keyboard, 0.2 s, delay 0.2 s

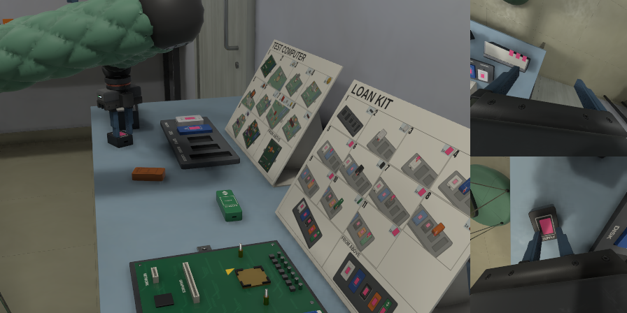R -307 426 1285, 1 100 0, 74 -1 67, 29. L -530 108 1683, 0 100 0, -41 0 91, 110. Camera 466, 0 36 93, 100 0 0

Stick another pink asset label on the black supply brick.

R> a4 r4 w3 z5
